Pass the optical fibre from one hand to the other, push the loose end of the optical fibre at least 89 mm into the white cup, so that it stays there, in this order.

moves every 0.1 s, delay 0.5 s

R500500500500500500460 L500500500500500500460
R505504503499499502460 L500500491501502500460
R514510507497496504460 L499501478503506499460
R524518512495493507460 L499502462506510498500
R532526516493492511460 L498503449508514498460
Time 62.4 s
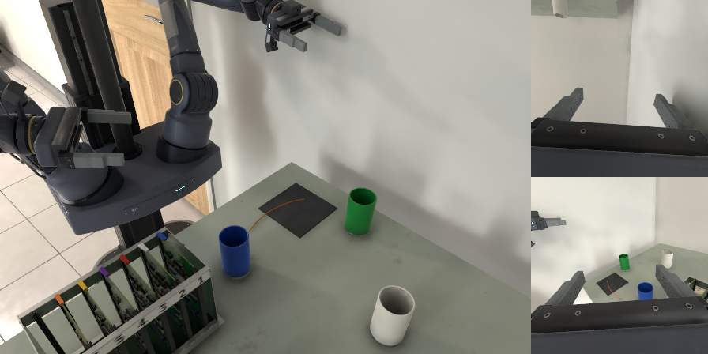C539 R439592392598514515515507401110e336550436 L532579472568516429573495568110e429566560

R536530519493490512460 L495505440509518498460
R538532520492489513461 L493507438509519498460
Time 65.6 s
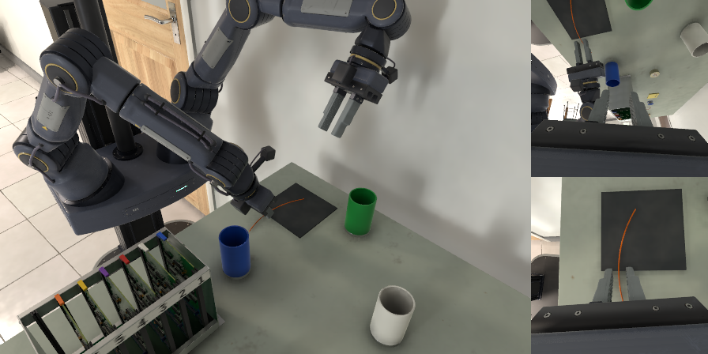C539 R498665420531588535574500433020e418566411 L530602409455580460551485415030e491561478

R499503501500499500500
R498505501
R498505501
R498504501
R499503500
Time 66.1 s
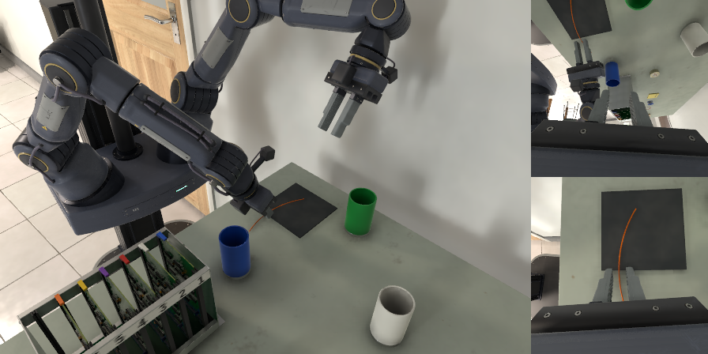C539 R498665420531588535574500433020e418566411 L530602409455580460551485415030e491561478

R499499500
hold
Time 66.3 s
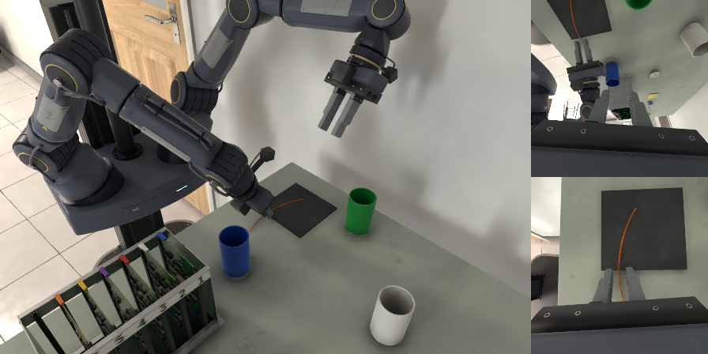C539 R498666420531588535575500433020e418566411 L530602409455580460551485415030e491561478

hold
hold
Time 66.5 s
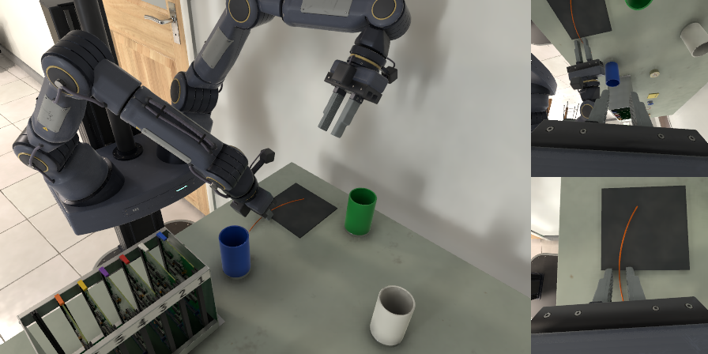C539 R498667420531588535575500434020e418567411 L530602409455580460551485415030e491561478

hold
hold
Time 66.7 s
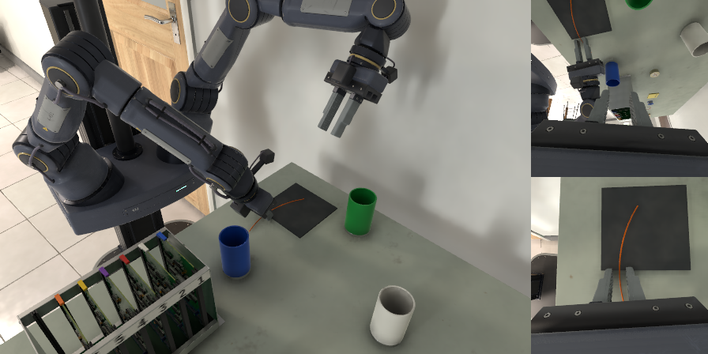C539 R498667420531588535575500434020e418567411 L530602409455580460551485415030e491561478

R499499500500500500480
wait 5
R499497500
R498487500 L498499497500501500500
R498475498 L497500492500502500500
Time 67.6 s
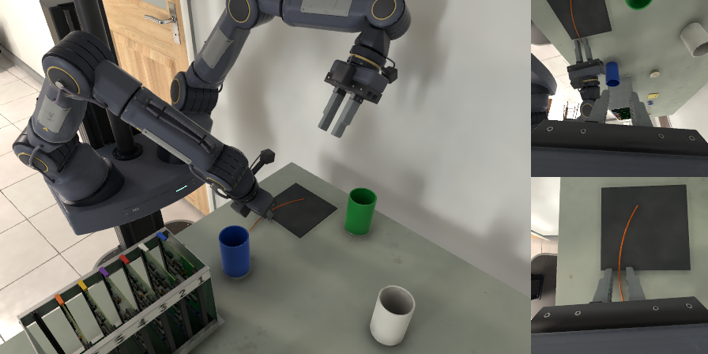C539 R498667420531588535575500434020e419567411 L530602409455580460551485415030e491561478

R499461492500505498500 L496501487500503500500
R499452486501509497500 L495500485500504500500
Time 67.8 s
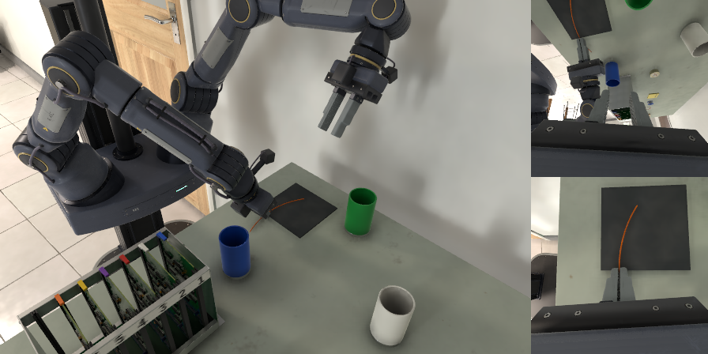C539 R498667420531588535575500434000e419567411 L530602409455580460551485415030e491561478

R498450480501512497500 L494501484500504500500
R498452475501513496500 L495501484500504500500
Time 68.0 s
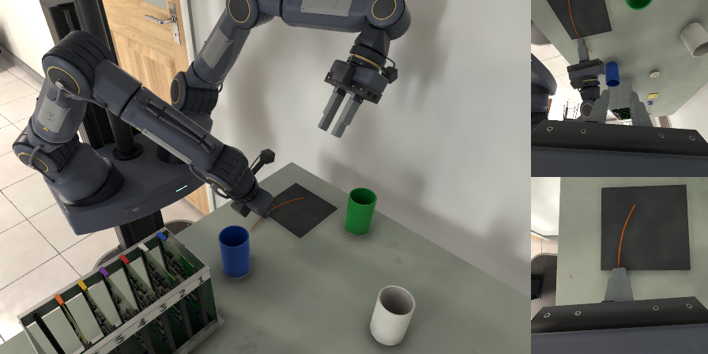C539 R498667420531588535575500434000e418567411 L530602409455580460551485415030e491561478

R498454469501514496500 L495502484500504500500
R498457464502514496500 L495502484500504500500
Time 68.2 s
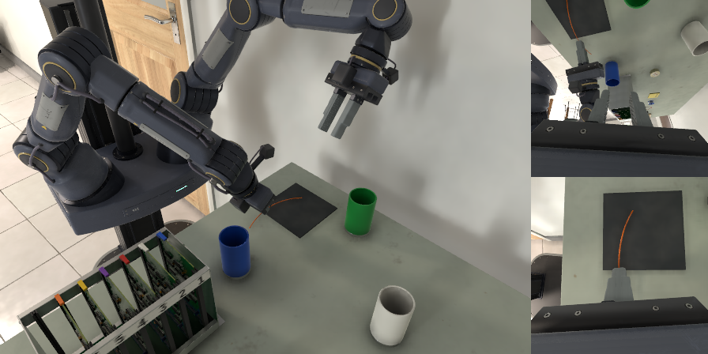C539 R498662419531588535575500434000e416565412 L529602408455580460549485414030e492562476

R497460460502514496500 L494503483500505500500
R496464457501515496500 L494503483501505500500
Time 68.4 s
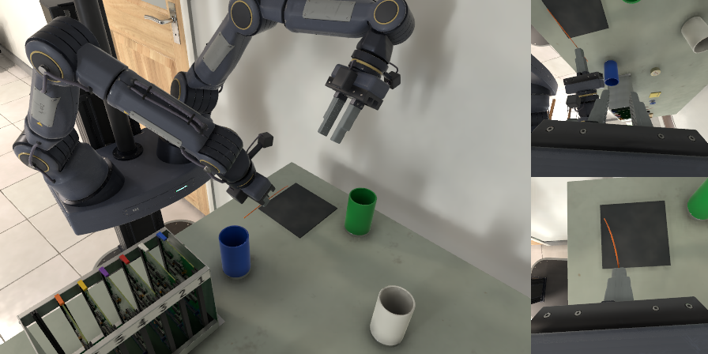C539 R498652417535587533570499429000e411561413 L529602405454580462547486413030e493564473

R496468456501514496500 L494503484500504500500
R496471455501513496500 L494504486500504500500
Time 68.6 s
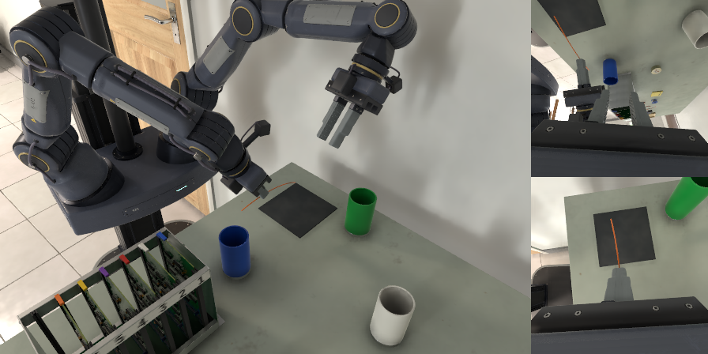C539 R497642411540586530563498423000e406557414 L528603401452580463544486412030e494566470

R497477460501512497500 L495503488500503500500
R497485470500509498500 L496503491500503500500
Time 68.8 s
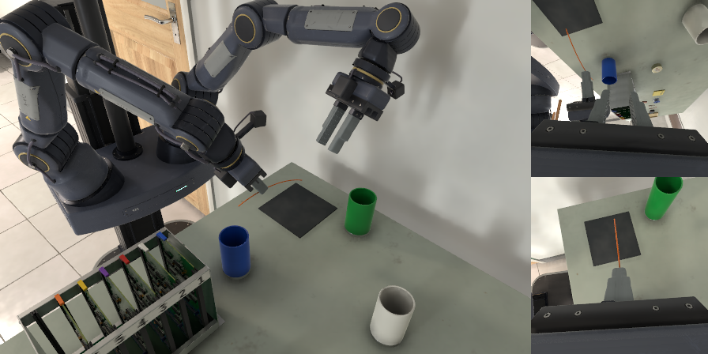C539 R497633404546585527555497417000e402555414 L527603398451580465542486410030e495569467

R498493484500505499500 L497501496
hold
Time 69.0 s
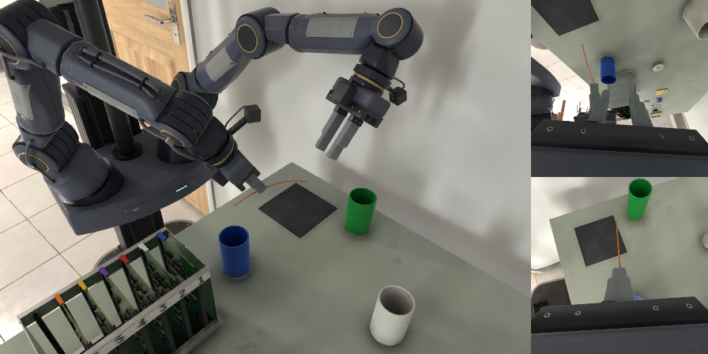C539 R496625395551583523546496411000e398554413 L526604394450580467538486409030e497573463

hold
hold
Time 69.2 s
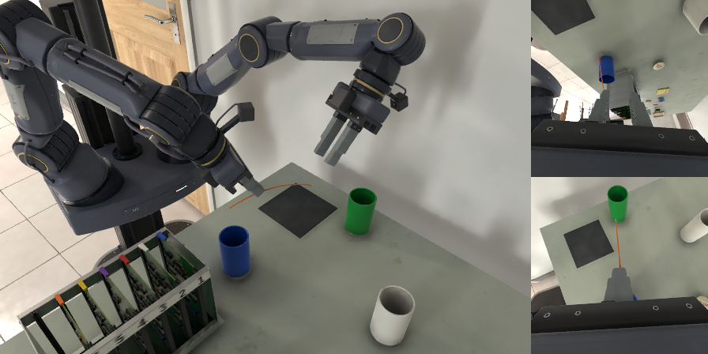C539 R496619385555581518537496407000e396554412 L525605391449580468536486408030e498577460

hold
hold
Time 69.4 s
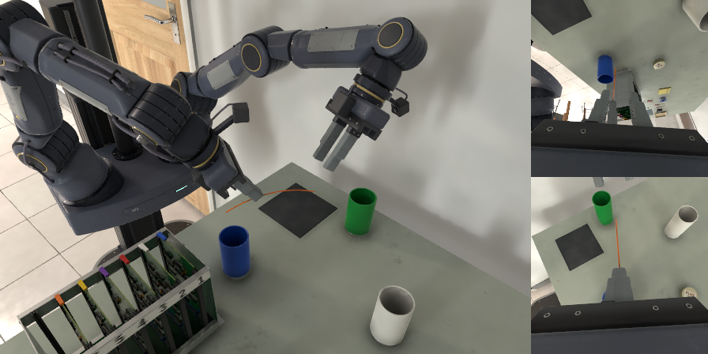C539 R495616379557581515530496405000e396554411 L525606388449580470534486407030e499581457

hold
hold
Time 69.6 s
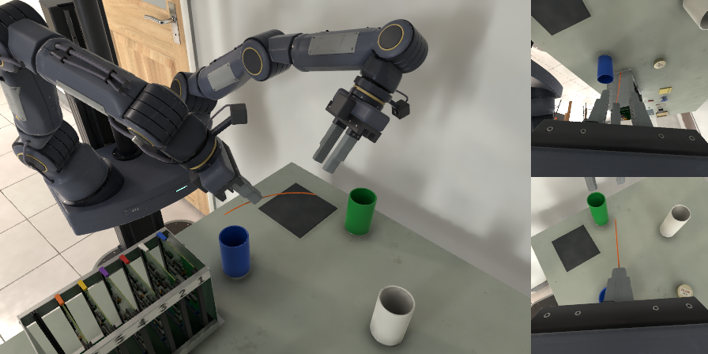C539 R495615377558580514529496404000e396554411 L524606388448580470533487407030e499581457

hold
L493508499500499500500
R499499501 L487518496
L483524494500499499500
L483524493501498499500
L484522493
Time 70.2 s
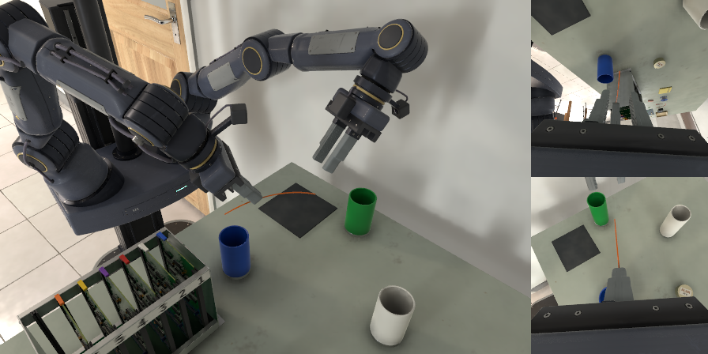C539 R495615377558580514529496404000e396554411 L524606388448580470533486407030e499581457

L488517495
L492512496
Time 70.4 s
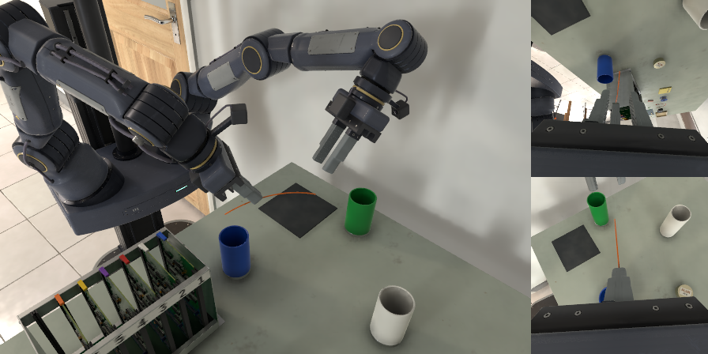C539 R495616377558580514529496404000e396554411 L524607388448580470534486407030e498579458

L494508497
hold
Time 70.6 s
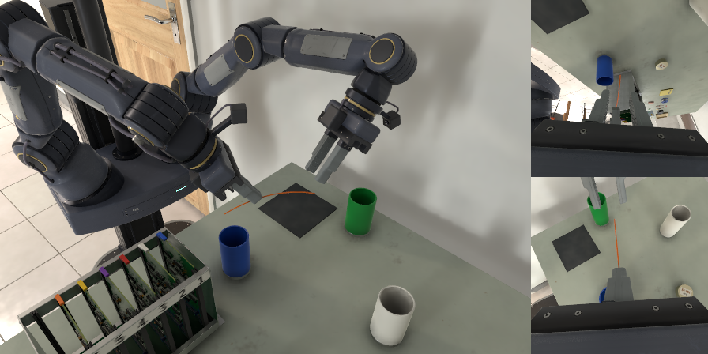C539 R495615377558580514529496404000e396554411 L520612386449580469534486407030e495575459

hold
L499499501
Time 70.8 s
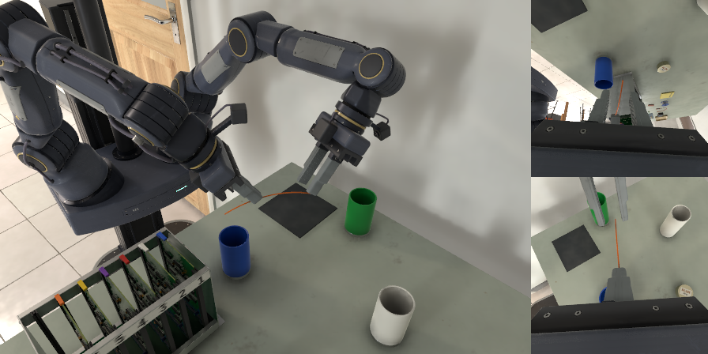C539 R495615377558580514529496404000e396554411 L517617385449580469536487407030e492572459

hold
hold
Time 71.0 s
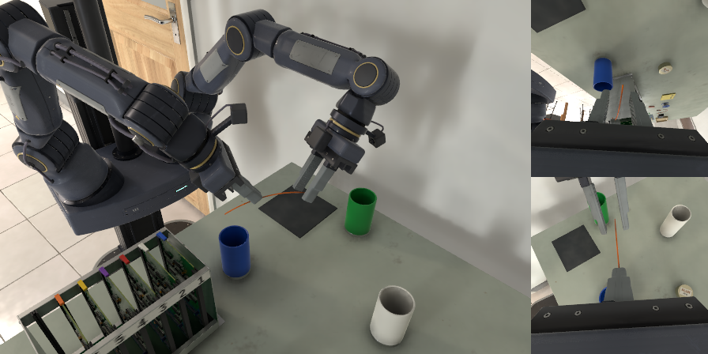C539 R495615377558580514529496404000e396554411 L515620384449581469536487407030e491572459

hold
hold
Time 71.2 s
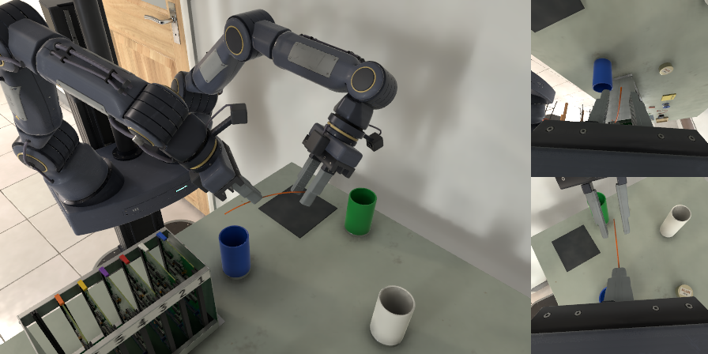C539 R495615377558580514529496404000e396554411 L515621383449581469536487407030e491572459

L499499501500500500497
hold
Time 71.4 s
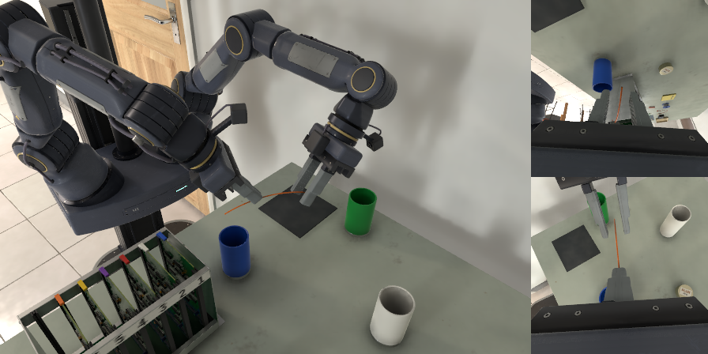C539 R495615377558580514529496404000e396554411 L515621383449581469536487407030e491571459

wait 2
L499500501499500500497
hold
L499499501500500500497
hold
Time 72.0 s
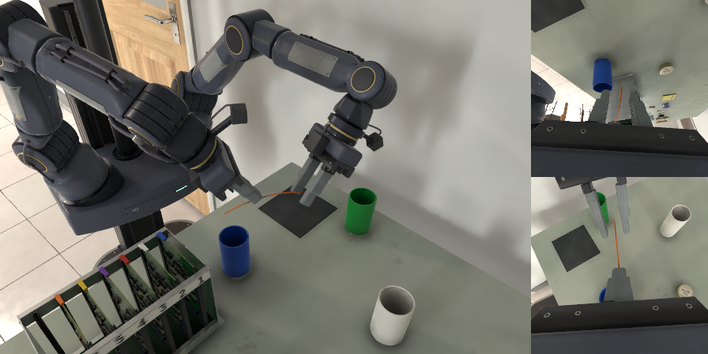C539 R495615377558580514529496404000e396554411 L515621383449581469536487407029e491571459

L499499500500500499497
hold
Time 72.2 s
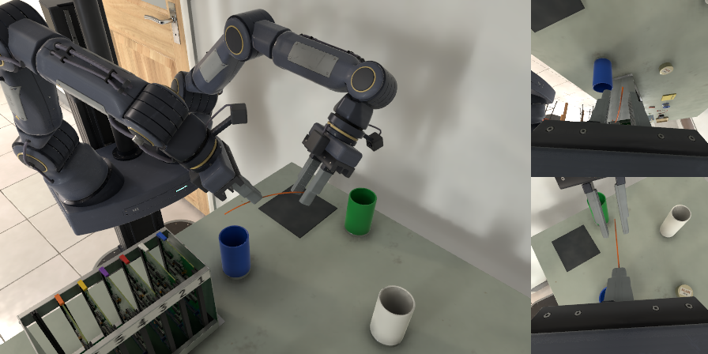C539 R495615377558580514529496404000e396554411 L515621383449581469536487407027e491571459

L499499501500500500497
hold
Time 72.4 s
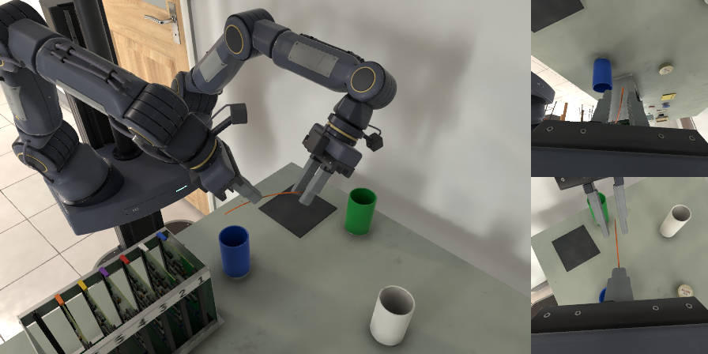C539 R495615377558580514529496404000e396554411 L515621383449580469536486408024e491571459

L499500501500500500497
hold
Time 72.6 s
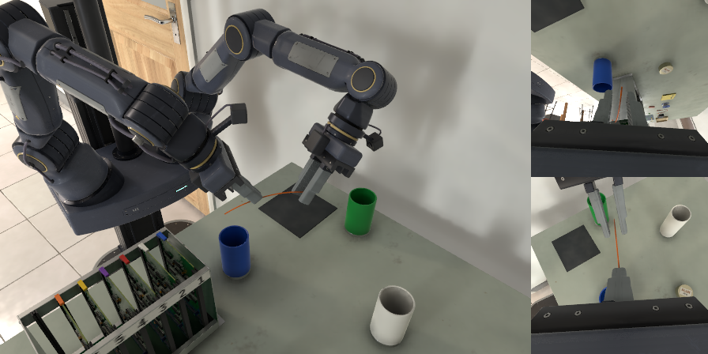C539 R495615377558580514529496404000e396554411 L515621383449580469536487408021e491571459

L499499501500500500497
hold
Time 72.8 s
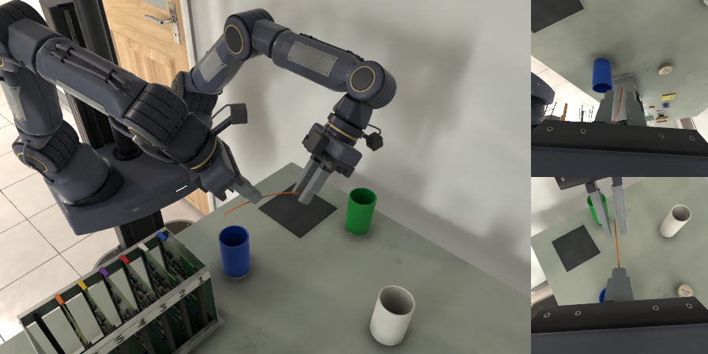C539 R495615377558580514529496404000e396554411 L515621383450581469536486408018e491571459

L499499500500500500497
hold
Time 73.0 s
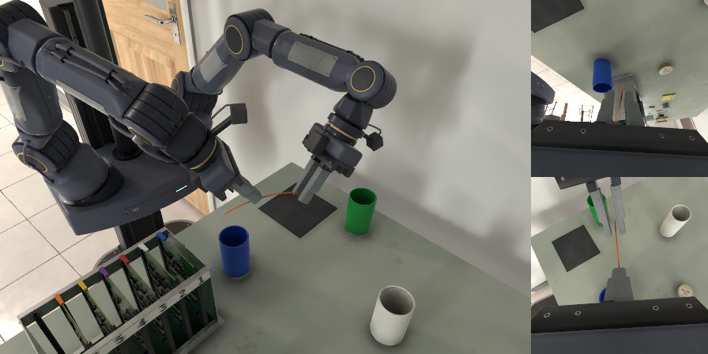C539 R495615377558580514529496404000e396554411 L515621383450581469536487408015e491571459

L499499501500500500497
hold
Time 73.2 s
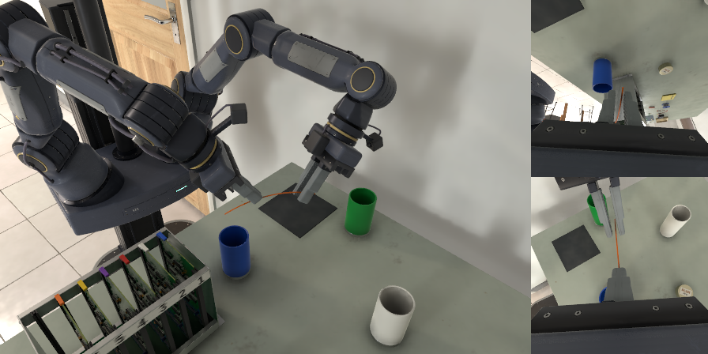C539 R495615377558580514529496404000e396554411 L515621383450581469536487408012e491571459

hold
hold
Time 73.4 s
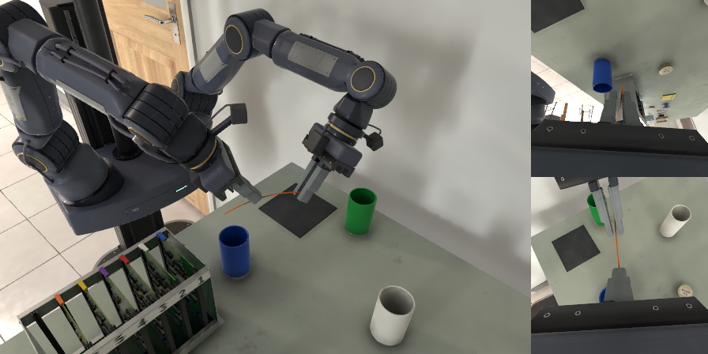C539 R495615377558580514529496404000e396554411 L515621383450581469536487408009e491571459

R499500501500500499524
hold
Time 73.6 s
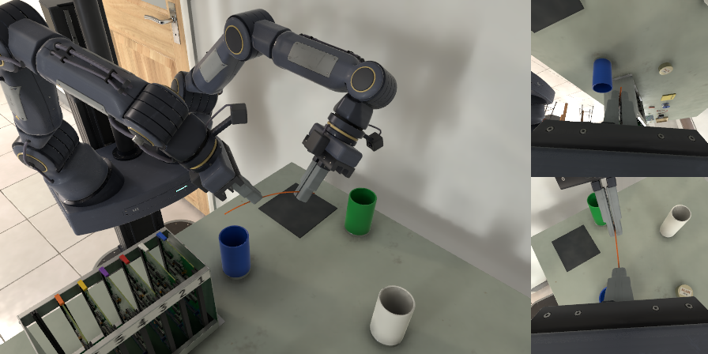C539 R495615377558580514529496404000e396554411 L515621383450581469536487408002e491571459

hold
hold
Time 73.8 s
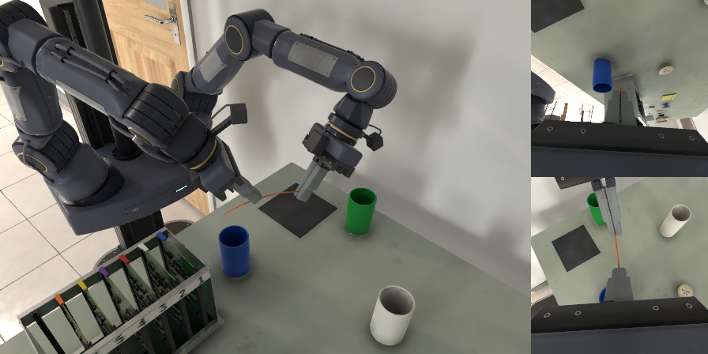C539 R495615377558580514529496404000e396554411 L515621383450581469536487408000e491571459

hold
hold
R497496500 L500499499499501498500
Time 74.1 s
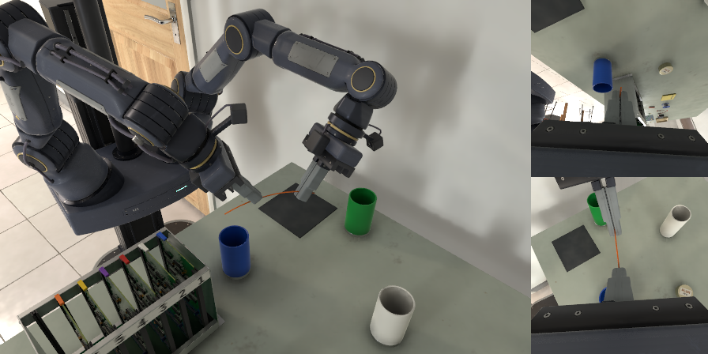C539 R495616377558580514529496404000e396554411 L515621383450581469536487408000e491571459

R489486498 L503495496498504493500
R477475494 L507491493497507487500
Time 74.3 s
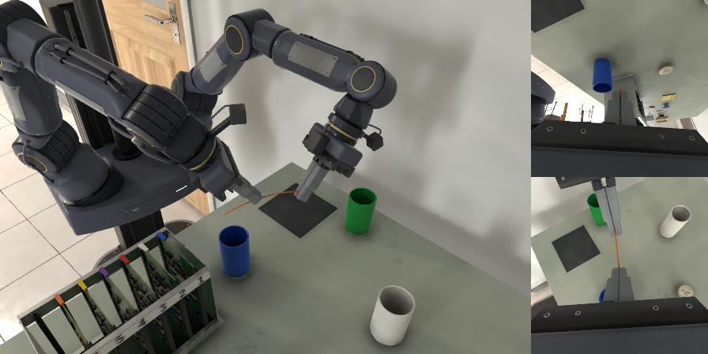C539 R495616377559580514528496404007e395554411 L515621383450581469536487408000e491571459

R464466490 L512488489496510481500
R457464487 L516487485495512477500
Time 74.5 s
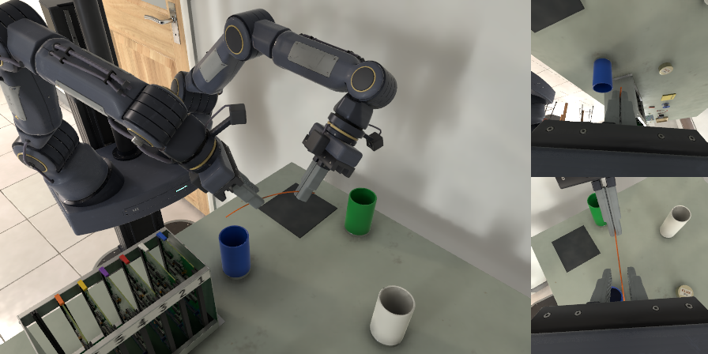C539 R495616377559580514529496404024e395554411 L515621383450581469536487408000e491571459

R461471488 L518487483494513476500
R470480491 L520488482494513475500
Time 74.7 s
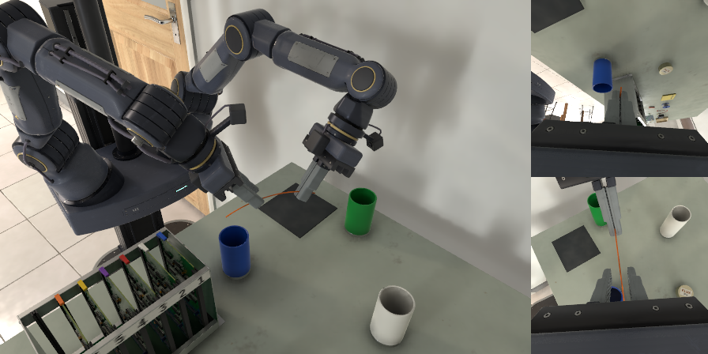C539 R495615377559580514529496404024e395554411 L515621383450581469535486407000e491571459

R485490496 L520488482494513475500
L520488482494513475500
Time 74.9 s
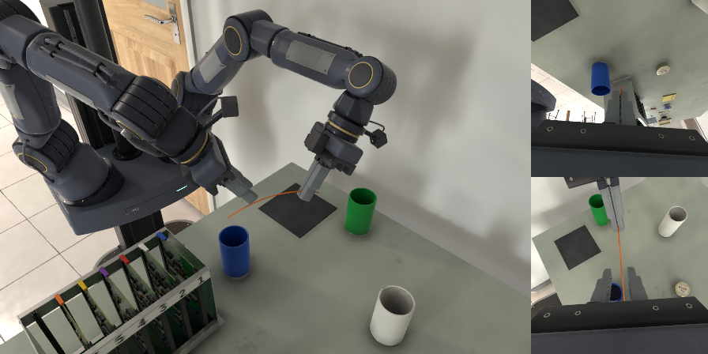C539 R491610376559580514529496404024e391552411 L517619382456584470529481406000e490571458

R500500501 L520489481494513475500
L520489480494513475500
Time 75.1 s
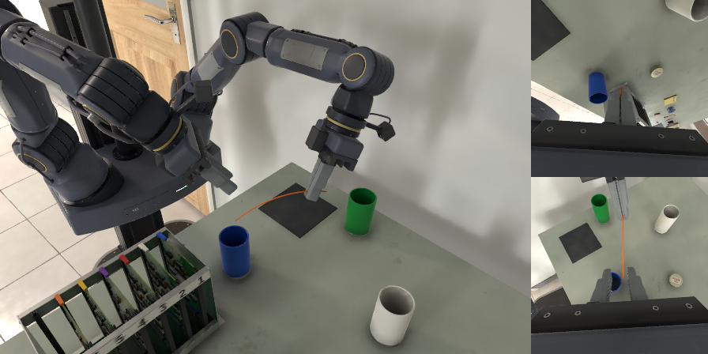C539 R482603373559580514528496404024e384550412 L520617379467589470517474405000e488572456

L520489479494513474500
L521490480494513475500
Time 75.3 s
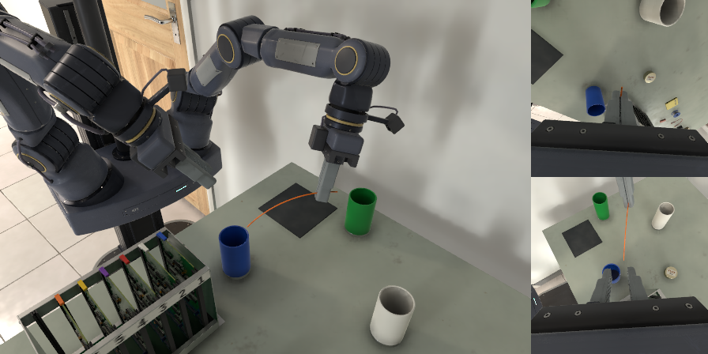C539 R475598371559580514528496404024e380549413 L524614375481593468503468405000e487574453

L520491480494513475500
L521492479493513475500
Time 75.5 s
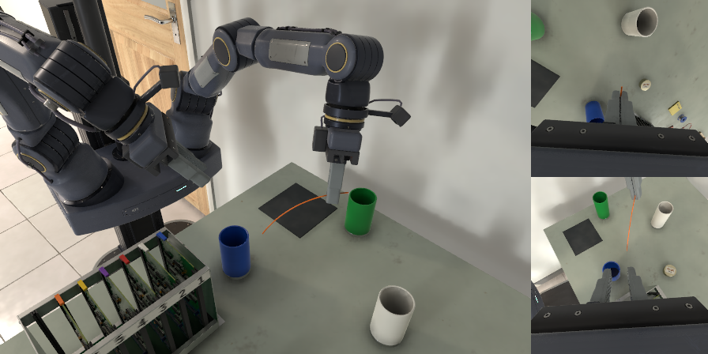C539 R474598371559580514529496404024e379549413 L529612371494594466487465407000e485574452

L520492478493513475500
L520492479494512475500
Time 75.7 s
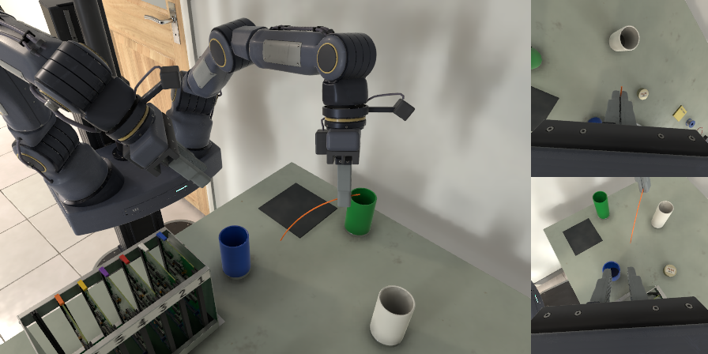C539 R474598371559580514529496404024e379549413 L533610366507592461472465411000e483574450

L519493478494513475500e495502496
L517495479494512477500
